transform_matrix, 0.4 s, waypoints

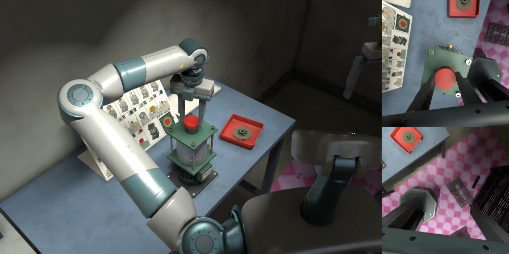R 454 -345 418, 1 0 -100, 0 -100 0, 128. L 533 194 296, 1 0 -100, -44 -90 -1, 52. Base. Camera -313 318 1088, 71 -10 -69, -14 -99 0
right matrix: 1.000 0.000 0.006 0.454 0.000 -1.000 0.000 -0.345 0.006 0.000 -1.000 0.418; gripper: 0.128
left matrix: 0.896 -0.444 0.008 0.533 -0.444 -0.896 0.002 0.194 0.006 -0.005 -1.000 0.296; gripper: 0.052
base: 0.000 0.000 0.000

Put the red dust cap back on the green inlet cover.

right matrix: 1.000 0.000 0.006 0.455 0.000 -1.000 0.000 -0.345 0.006 0.000 -1.000 0.419
left matrix: 0.896 -0.444 0.006 0.535 -0.444 -0.896 0.001 0.194 0.005 -0.003 -1.000 0.298; gripper: 0.068
